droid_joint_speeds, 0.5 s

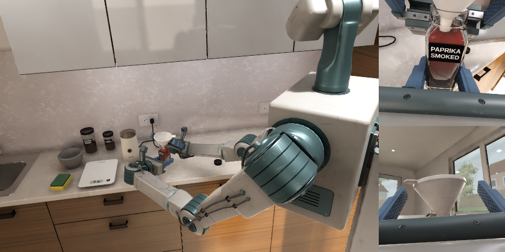R joints 43 0 32 129 -103 79, 700 -86 1154, -6 75 65, 100 5 4, 110. L joints 37 -11 53 -111 81 -87, 700 -91 1046, 5 -98 -21, -100 -5 1, 41. Torso joints 916. Camera -77 692 1730, 57 -70 -43, -79 -61 -5

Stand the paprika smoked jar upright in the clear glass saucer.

[-0.10, 0.10, 0.48, -0.70, 0.22, 0.27, 0.00, 0.00, 0.00, 0.00, 0.00, 0.00, 0.00, 0.71, 0.000]
